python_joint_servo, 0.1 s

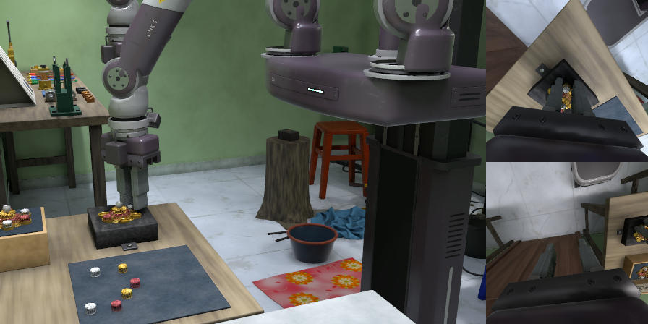R joints 20 23 17 109 0 29 -20, 400 -311 993, 1 0 -100, 0 100 0, 45. L joints -32 51 31 67 0 33 69, 446 -57 848, -1 0 -100, -60 80 1, 21. Torso joints 769. Base. Camera 632 869 1180, -38 -88 -27, -92 40 0
right.servo_j([0.344, 0.409, 0.303, 1.911, 0.001, 0.511, -0.345])
right.gripper.move(0.045)
left.servo_j([-0.567, 0.881, 0.537, 1.162, 0.002, 0.569, 1.207])
left.gripper.move(0.021)
torso.move(0.769)
base.move(0.000, 0.000, 0.000)

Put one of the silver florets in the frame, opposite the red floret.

right.servo_j([0.344, 0.408, 0.303, 1.912, 0.001, 0.511, -0.345])
left.servo_j([-0.566, 0.882, 0.537, 1.161, 0.006, 0.567, 1.203])
left.gripper.move(0.025)
